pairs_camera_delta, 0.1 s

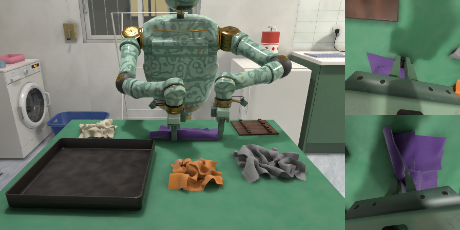R 7 84 1076, 0 84 54, 3 -54 84, 15. L 196 76 1088, -2 93 36, -11 36 -93, 12. Base. Camera 479, -1 -93 -36

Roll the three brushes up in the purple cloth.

R: position x=+0 y=+0 z=-3 rotation rx=-1.5 ry=-0.1 rz=+0.3 grip=+15 | L: position x=+0 y=+0 z=+0 grip=-8 | base forward=+0 left=+0 turn_left=+0.0
